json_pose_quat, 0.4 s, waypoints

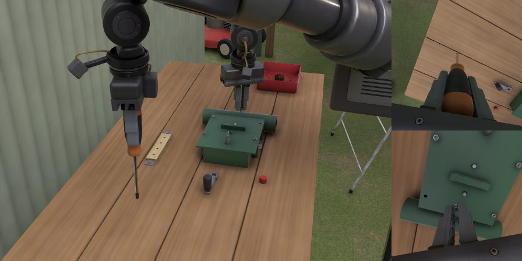R 386 -138 108, 1 0 -100, 83 56 1, 8. L 451 390 293, 0 0 -100, 30 -95 0, 29. Base. Camera 98 1060 721, 29 -82 -49, -94 -33 -1
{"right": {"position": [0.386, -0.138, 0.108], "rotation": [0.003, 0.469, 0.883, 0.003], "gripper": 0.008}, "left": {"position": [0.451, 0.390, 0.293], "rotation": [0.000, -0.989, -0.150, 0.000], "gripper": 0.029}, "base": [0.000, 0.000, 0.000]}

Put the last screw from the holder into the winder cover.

{"right": {"position": [0.333, -0.156, 0.086], "rotation": [0.000, 0.236, 0.972, 0.002], "gripper": 0.000}, "left": {"position": [0.451, 0.391, 0.293], "gripper": 0.000}}
